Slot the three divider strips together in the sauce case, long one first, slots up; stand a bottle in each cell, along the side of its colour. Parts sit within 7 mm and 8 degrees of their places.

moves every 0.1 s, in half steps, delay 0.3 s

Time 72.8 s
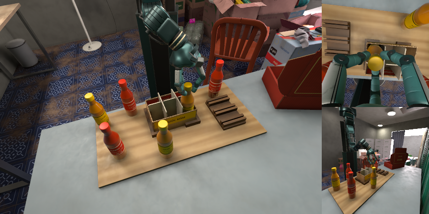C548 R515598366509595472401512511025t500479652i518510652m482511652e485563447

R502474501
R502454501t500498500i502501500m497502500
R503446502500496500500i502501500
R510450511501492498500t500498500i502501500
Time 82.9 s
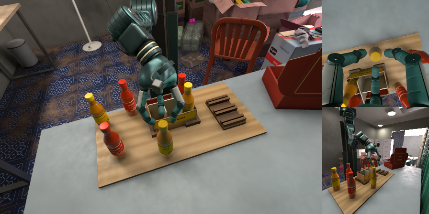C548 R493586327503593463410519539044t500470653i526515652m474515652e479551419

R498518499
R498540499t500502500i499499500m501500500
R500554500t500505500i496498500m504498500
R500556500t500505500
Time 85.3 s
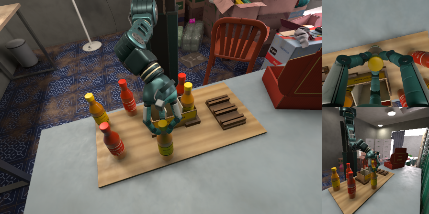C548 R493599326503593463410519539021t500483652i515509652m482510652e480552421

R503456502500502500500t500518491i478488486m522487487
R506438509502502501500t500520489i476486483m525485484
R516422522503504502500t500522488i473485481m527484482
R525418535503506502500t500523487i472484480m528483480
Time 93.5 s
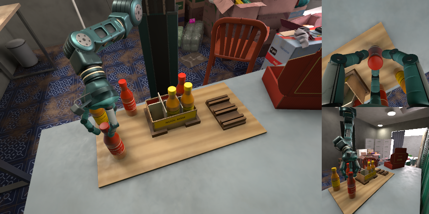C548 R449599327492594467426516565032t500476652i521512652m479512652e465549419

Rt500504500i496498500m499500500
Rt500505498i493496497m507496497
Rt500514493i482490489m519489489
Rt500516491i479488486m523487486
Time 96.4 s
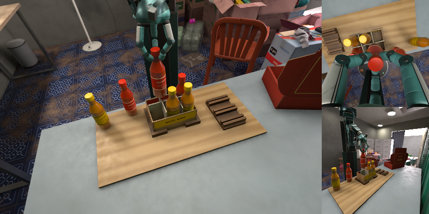C548 R491566372499596473409511541019t500483651i515509651m484509651e480561439

R502500504i472486481
Ri472486481
Ri472486481
R500500500i472486481
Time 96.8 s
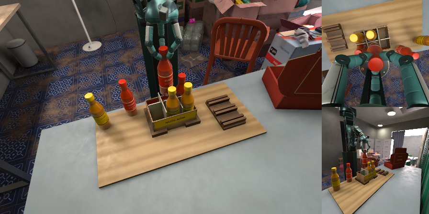C548 R496567375500597474409511539019t500483651i515509651m484509651e481562442

R501506498i472486481
R499514497i472486480
R500520500i472486480
R500524500i472486481
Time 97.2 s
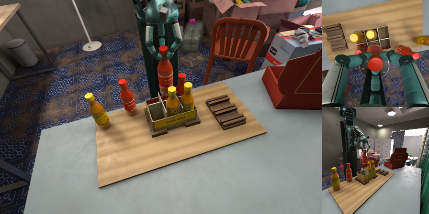C548 R496568375500597474409511539019t500483651i515509651m484509651e481562443

R500532500i472486481
R500542500i472486481
R499550502i472486481
R501554503i472486481
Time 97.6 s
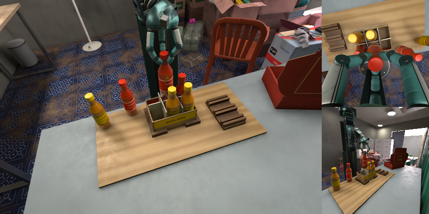C548 R496572375500597474409511539019t500483651i515509651m484509651e481562446

R501558503i472486481
R499558502i472486481
R499554502i472486481
R499550502t500514493i479490488m521488487
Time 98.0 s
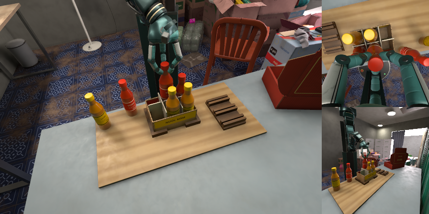C548 R496585375500597474409511539019t500483651i515509651m484509651e482564455

R501536503t500504498i494497497m507496497
R500520500t500499500i501500500m499500500
R500508500t500499500m499501500
Rt500499500i501501500m499501500
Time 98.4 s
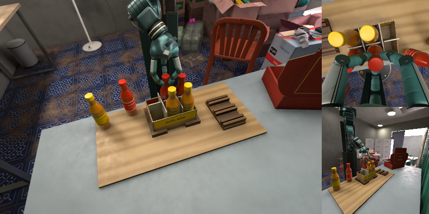C548 R496596375500597474409511539020t500482651i515509651m484509651e482564459

Rt500498500i501501500m498501500
R500502500t500494500i506503500m495503500
Rt500492500i507504500m493504500
R500484500t500494501m495503501
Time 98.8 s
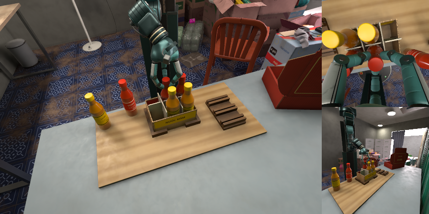C548 R496598375500596474409511539024t500480651i517510652m482510652e482564460

R502464501i503502501m498501501
R497450501500502500500t500497501i503502501m497502501
R494448498500504500500m498501500
R474454493500508500500i502501500
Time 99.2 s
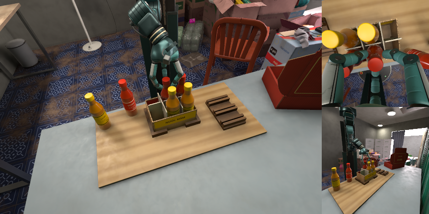C548 R496597375500597474409511539038t500473652i523513652m476514652e482565459

R448464488498514499500
R423474483496520500500t500499500
R403484480497522501500
R395490478497524501500
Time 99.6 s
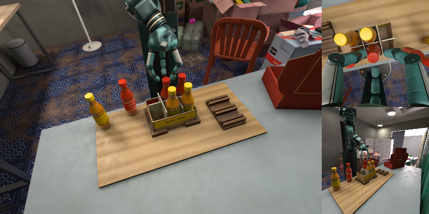C548 R492586374499596474410511543043t500470652i526515653m474515653e481564454

R394494477497526501500
R395498478494526501500
R395500478494524501500
R395500478497524501500
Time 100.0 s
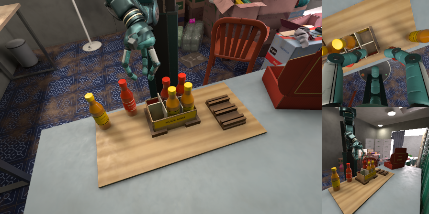C548 R474583370496596472418513555044t500469652i526515653m474515653e478563451

R395500478497526501500
R398504477496524502500
R403508478496524502500
R423512483497520501500
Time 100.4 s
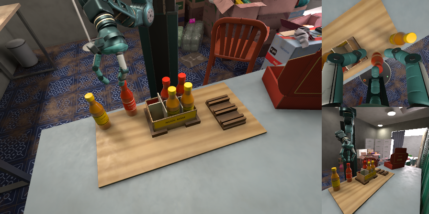C548 R451582366491595470429515569044t500469652i526515653m474515653e472562446

R447516490497514501500
R473512494497508501500
R491504499
R500500500
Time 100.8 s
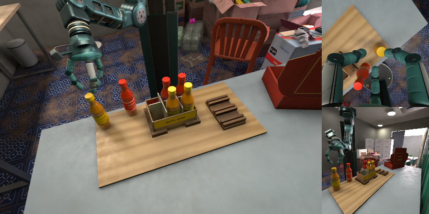C548 R431584361486594470442517580044t500469652i526515653m474515653e465559441

hold
hold
R502516501
R502536501501500503500t500501500i499499500m501499500
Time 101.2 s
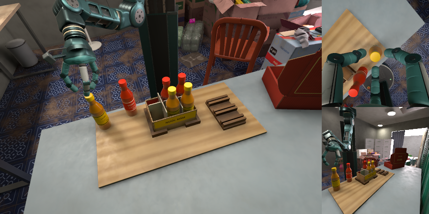C548 R427586360485594470445517582044t500469652i526515653m474515653e464559441

R503550499t500505500i496497500m505497500
R503556499
R500546500t500505500i496497500m505497500
R500528500t500505500i496497500m505497500
